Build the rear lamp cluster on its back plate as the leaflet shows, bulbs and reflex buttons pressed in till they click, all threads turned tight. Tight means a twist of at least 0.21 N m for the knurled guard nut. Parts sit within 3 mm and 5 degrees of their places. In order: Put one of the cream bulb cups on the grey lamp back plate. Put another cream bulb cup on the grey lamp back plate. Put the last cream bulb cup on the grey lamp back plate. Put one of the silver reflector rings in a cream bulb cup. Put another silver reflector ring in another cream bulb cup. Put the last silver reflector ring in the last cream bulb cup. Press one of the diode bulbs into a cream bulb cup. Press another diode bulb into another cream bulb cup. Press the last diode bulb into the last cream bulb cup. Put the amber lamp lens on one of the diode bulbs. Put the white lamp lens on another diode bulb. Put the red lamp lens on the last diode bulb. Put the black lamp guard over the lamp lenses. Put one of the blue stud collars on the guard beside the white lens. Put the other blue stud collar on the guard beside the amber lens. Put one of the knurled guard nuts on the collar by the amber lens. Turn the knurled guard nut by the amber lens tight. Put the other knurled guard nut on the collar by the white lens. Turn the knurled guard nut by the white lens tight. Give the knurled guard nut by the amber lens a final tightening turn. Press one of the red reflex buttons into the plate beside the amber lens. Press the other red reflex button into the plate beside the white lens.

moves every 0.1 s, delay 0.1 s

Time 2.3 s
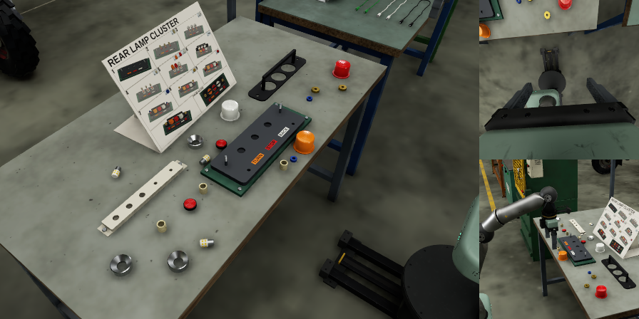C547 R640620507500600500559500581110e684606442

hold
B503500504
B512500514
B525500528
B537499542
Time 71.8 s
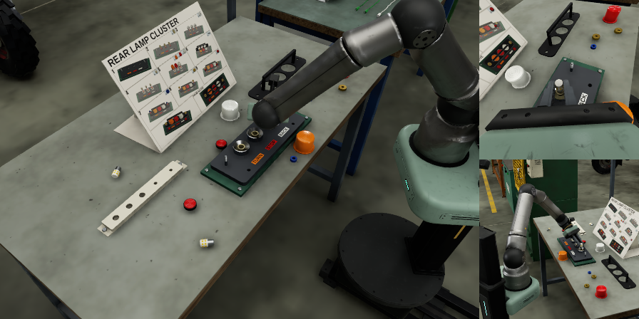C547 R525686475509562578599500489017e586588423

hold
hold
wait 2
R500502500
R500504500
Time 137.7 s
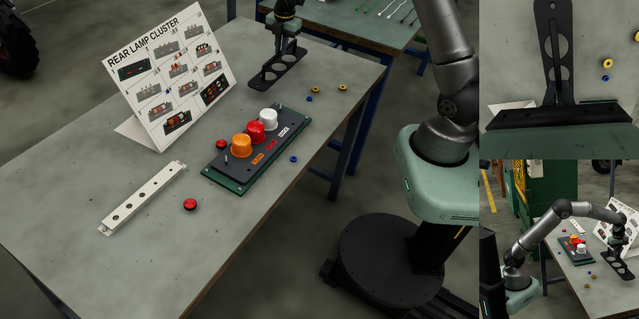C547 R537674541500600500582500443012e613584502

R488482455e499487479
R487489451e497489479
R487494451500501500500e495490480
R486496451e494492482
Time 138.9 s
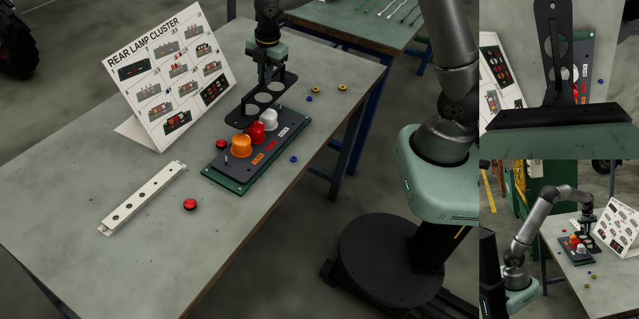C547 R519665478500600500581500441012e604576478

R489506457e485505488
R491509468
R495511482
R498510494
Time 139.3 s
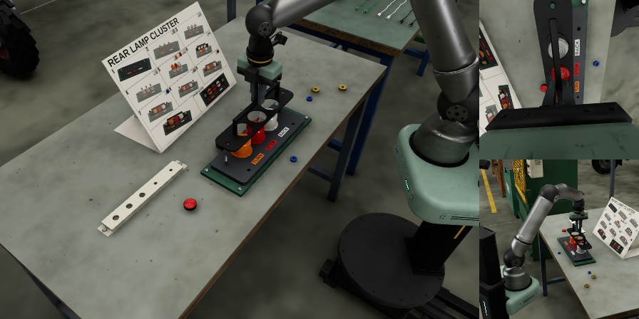C547 R514668461500600500581500441012e598578474

R500506499
R500503500
hold
hold
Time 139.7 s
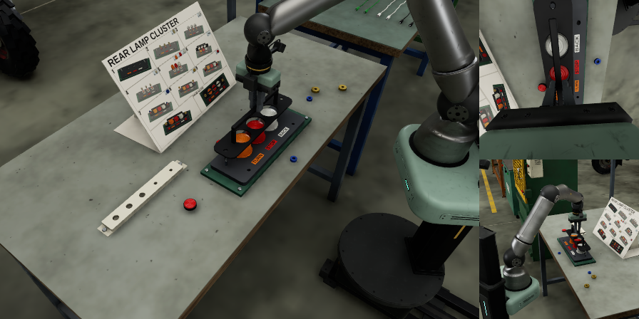C547 R514671460500600500581500441012e597579474

hold
R500500500
R500502500
R500504500
R500505500
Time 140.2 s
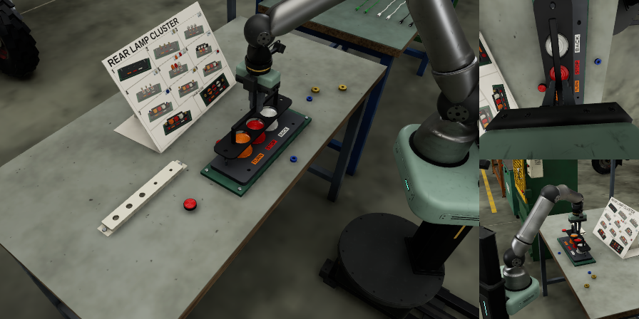C547 R514672460500600500581500441012e597579474

R500505500
R500505500
R500505500
R500505500
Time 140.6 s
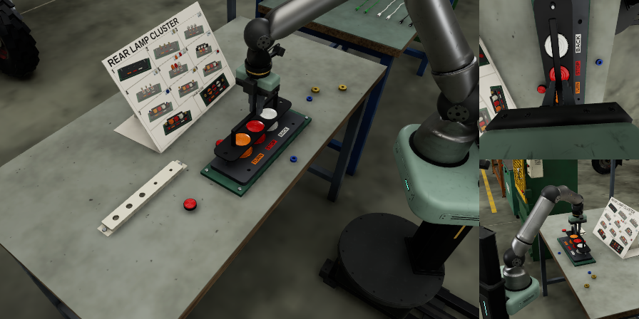C547 R514674460500600500581500441012e596580475

R501504500
R501504500
R500505500
R499505500
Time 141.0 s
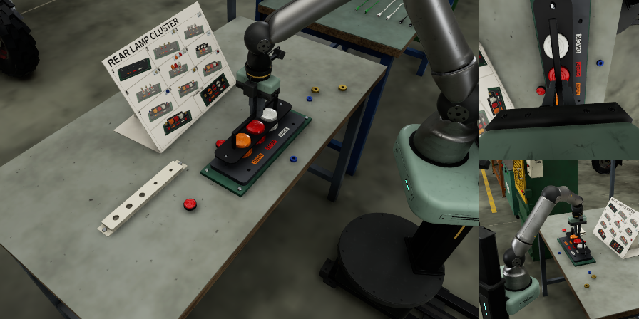C547 R514677460500600500581500441012e596580475

R500505500
R500505500
R500505500
R500504500
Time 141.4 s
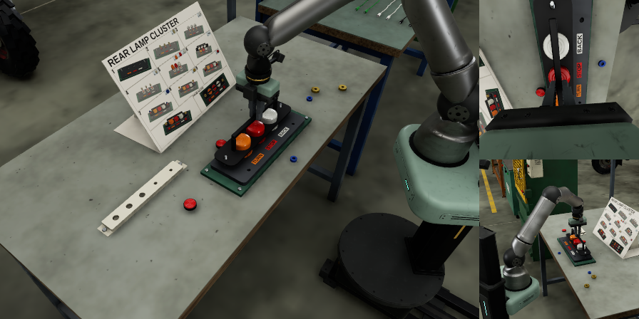C547 R514679460500600500581500441012e595581475

R500504500
R500505500
R500505500
R500505500
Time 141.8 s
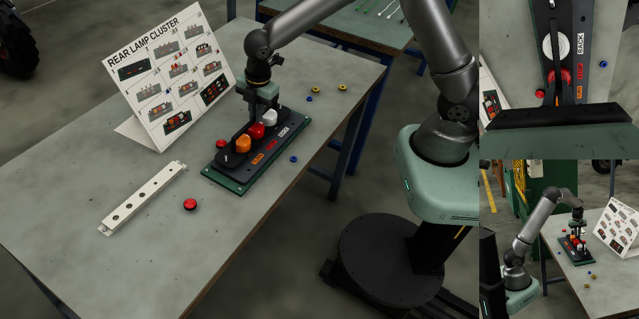C547 R514681460500600500581500441012e594582475

R500504500
R500503500
R501502500
hold
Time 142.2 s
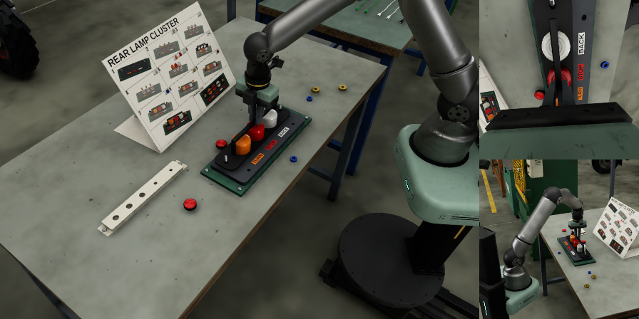C547 R514683460500600500581500441012e593582475

hold
hold
R499500500500500500527
Re499502504
R500500500
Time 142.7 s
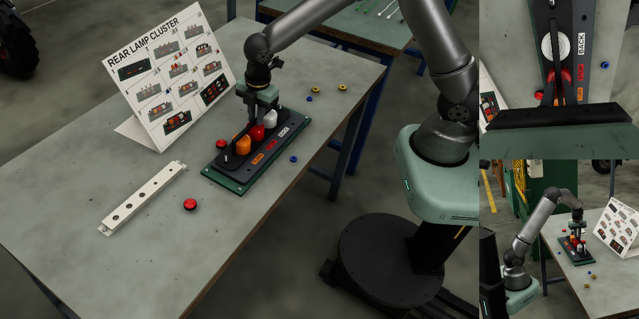C547 R514683460500600500581500441039e593582476

hold
R500496499
R500489500
R506484496500497500500
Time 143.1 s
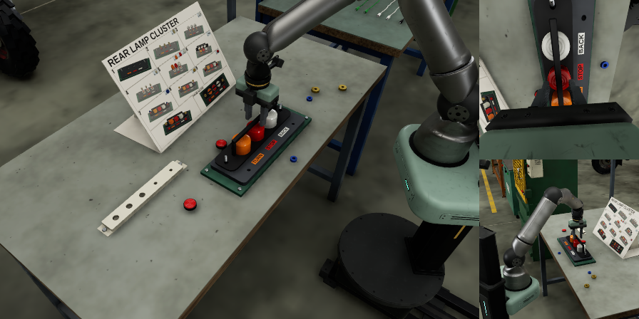C547 R514681460500600500581500441039e594582476

R516483490500492500500
R524489485500487500500
R529497482500484500500
R531504480500483500500
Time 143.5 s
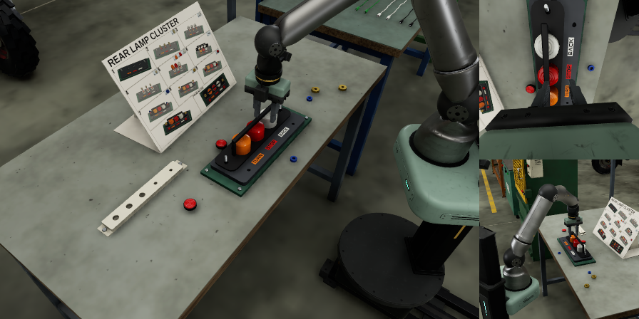C547 R524676454500600500590500457039e602576473

R533509479500483499500e516490496
R532517479500483499500e511494498
R530526481500484500500e504498498
R524533485500487500500
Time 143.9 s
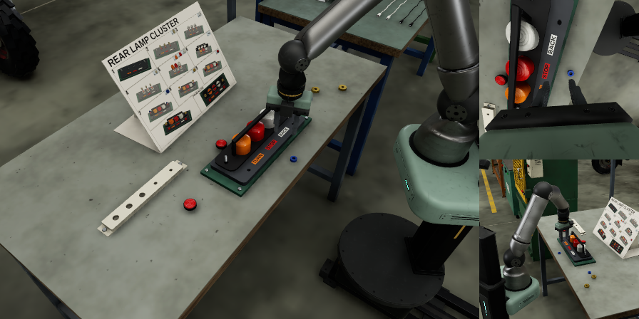C547 R538684445500600500598500481039e607573471

R515537490499492500500
R508533495499496500500
R504523497500498499500
R501514499
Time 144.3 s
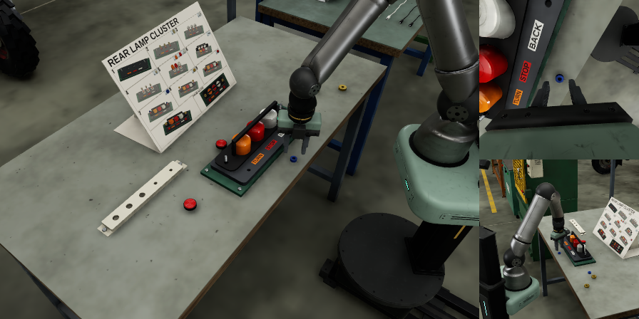C547 R542697442500600500599500489039e601576471

R500508500500500500500
R500503501
R500501500
hold
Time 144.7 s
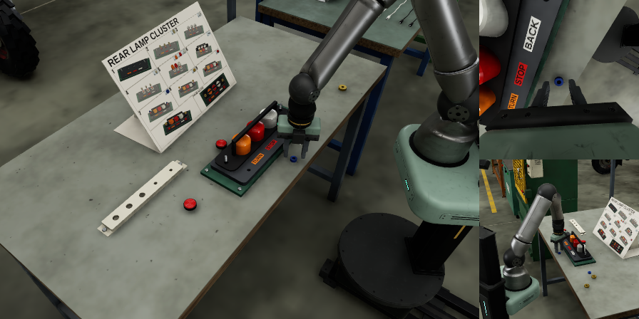C547 R542699442500600500599500490039e599577471

hold
hold
R500504500
R500508500
R500508500
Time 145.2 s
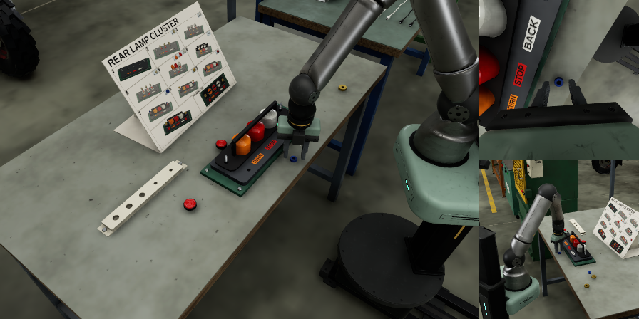C547 R542701442500600500599500489039e598578471

R500506500
R499504500
R499503500
hold
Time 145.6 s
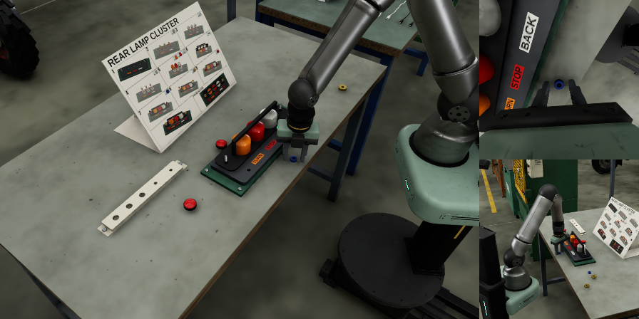C547 R542703442500600500599500489039e597579471

hold
hold
R500500500500500500471
hold
hold
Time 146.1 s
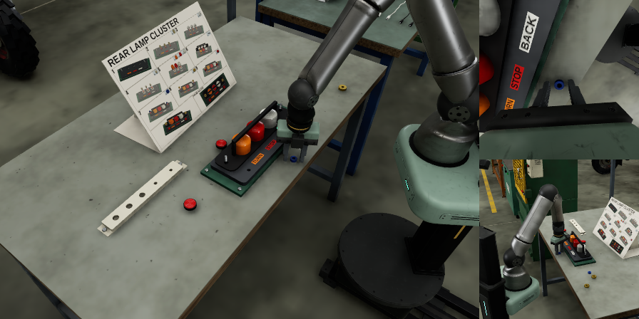C547 R542703442500600500599500489019e597579471

hold
R500496500
R500488500e508496503
R500477504500499500500e516491504
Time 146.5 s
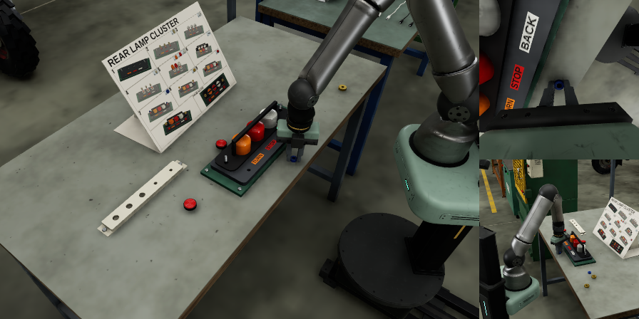C547 R542702442500600500599500489019e598578472

R499464510e525486502
R498459518500497500500e529485503
R496460527500495500500e528488506
R494466536500494500500
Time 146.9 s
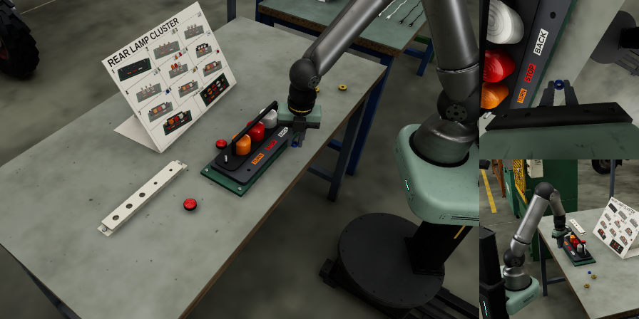C547 R541686448500600500600500493019e610572473

R494473542500494499500
R493479546500493499500
R492484548500492500500
R492492549500492500500e504506521
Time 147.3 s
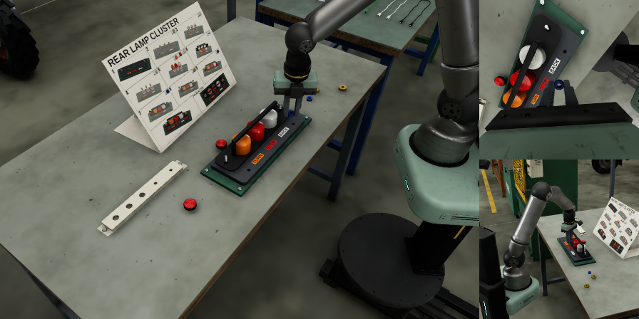C547 R538675467500600500600500504019e616571478

R492501549501492500500e499510525
R494513542501494500500e494512524
R496525528500496500500
R497528515500497500500
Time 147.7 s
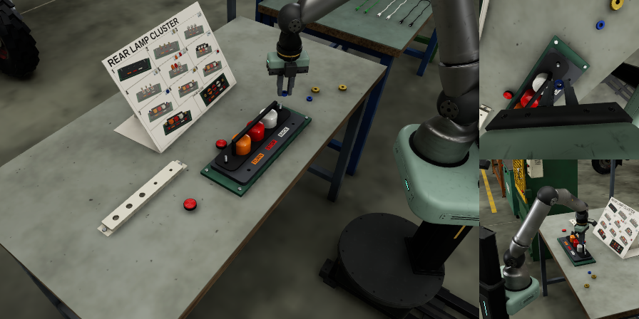C547 R536677486500600500599500514019e614576489

R499522506
R500513501
R500507500
hold
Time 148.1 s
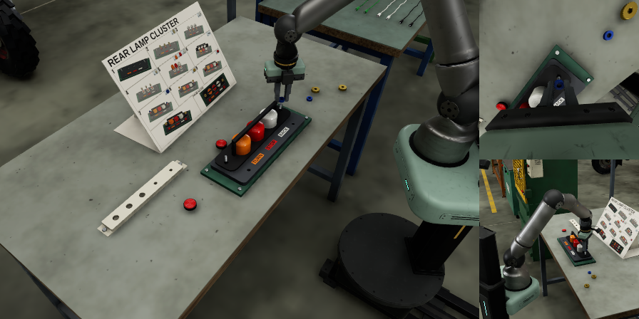C547 R535686489500600500599500516019e611579491

R500501500
hold
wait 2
R500501500
R500503500
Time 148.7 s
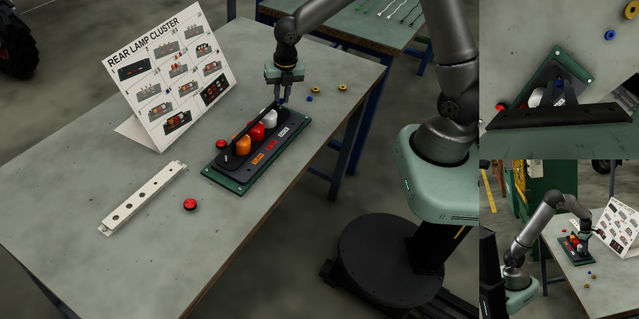C547 R535687489500600500599500516019e611579491

R500504500
R500505500
R500505500
R500505500
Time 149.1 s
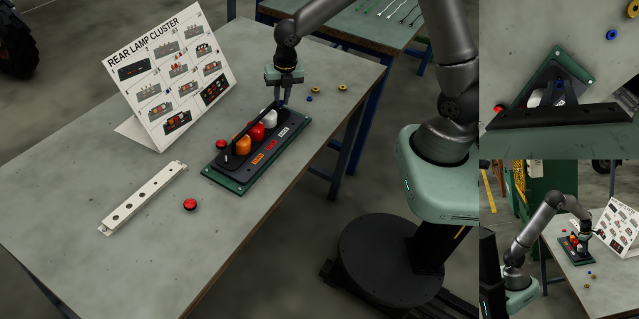C547 R535689489500600500599500516019e610579492

R500505500
R500505500
R500505500
R500505499
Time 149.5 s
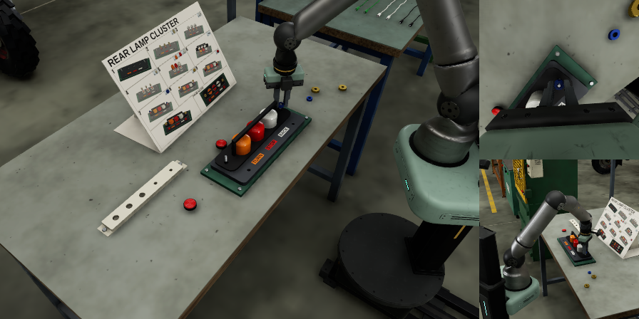C547 R535691489500600500599500516019e609580492

R500505499
R500505500
R500505501
R500505500
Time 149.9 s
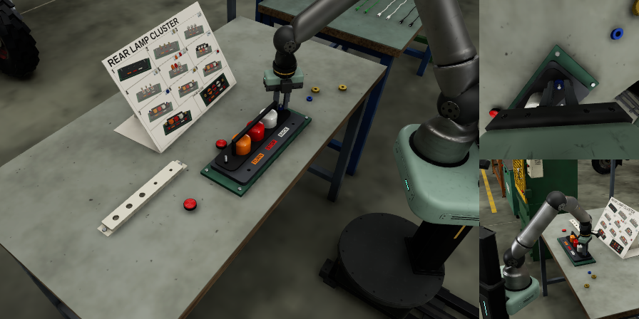C547 R535693489500600500599500516019e608581493

R500504500
R500503500
R501502500
hold
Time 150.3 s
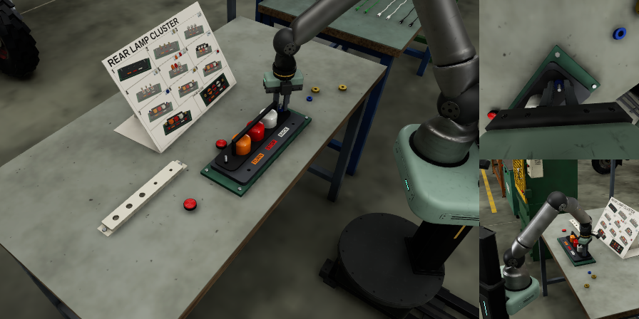C547 R535695489500600500599500516019e607582493

R500500500
hold
hold
R500500500500500500519
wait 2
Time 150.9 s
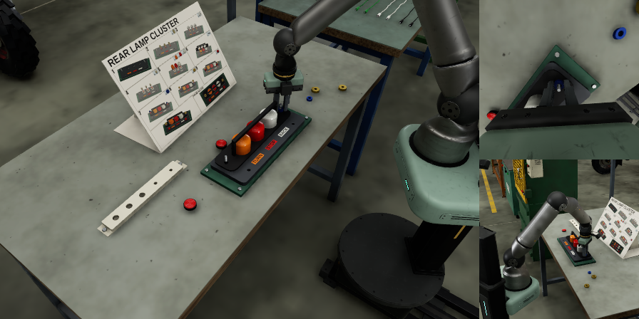C547 R535695489500600500599500516033e607582493

hold
R500495500
R500487500e507496499
R503480503500501500500e512493498
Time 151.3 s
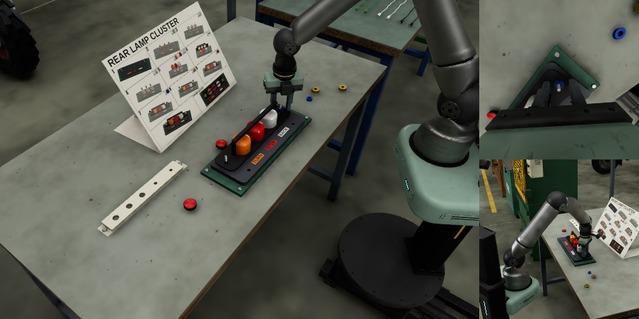C547 R535693489500600500599500516038e609581493

R508478508500502500500e517489496
R517484516500505500500e521488496
R529496526500508500500e524490499
R536507533500510500500
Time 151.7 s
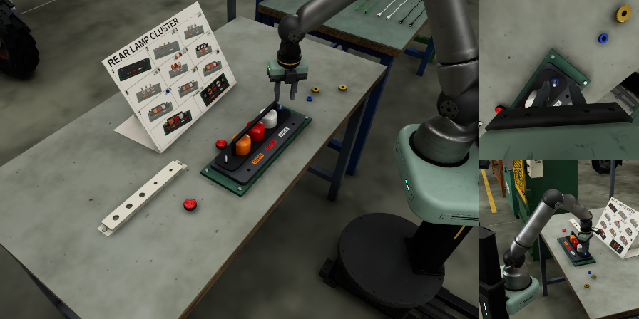C547 R541685494500600500599500510038e617576491

R538513535500510500500
R536517534500510500500
R532520531500509500500
R525521523500507500500
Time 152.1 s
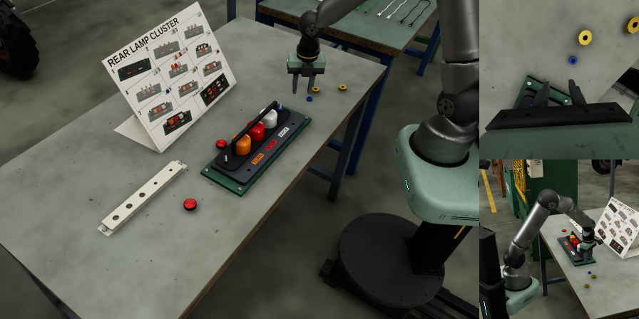C547 R557692509500600500600500495038e625575494

R515518514500504500500
R506513506e499505509
R502508502e498504507
R500504500e498502503
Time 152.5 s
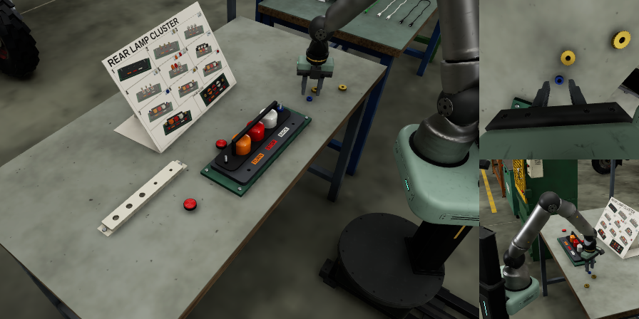C547 R563699514500600500599500490038e625577497

hold
hold
hold
R500504500
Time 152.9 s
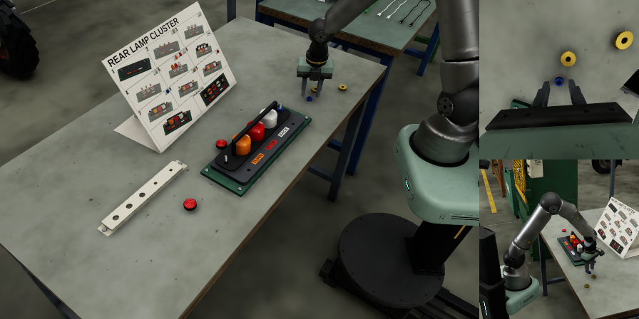C547 R563699514500600500599500490038e625577497

R500508500
R500509500
R500507500
R500504500
